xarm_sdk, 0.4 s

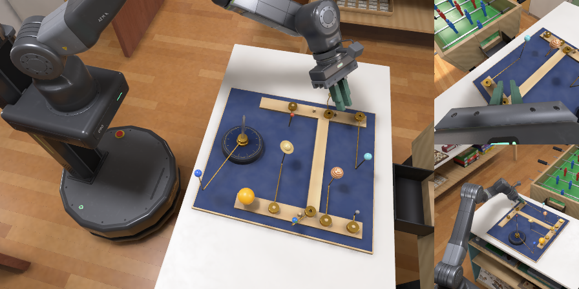R 831 104 117, 52 -38 -76, -59 -81 0, 14. Camera 682 -452 758, -18 48 -86, 96 28 -4
arm.set_servo_cartesian([830.5, 103.9, 116.8, -179.9, -40.1, -36.2])
arm.set_gripper_position(111)

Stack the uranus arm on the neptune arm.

arm.set_servo_cartesian([880.9, 130.0, 98.2, -171.5, -37.4, -36.8])
arm.set_gripper_position(286)
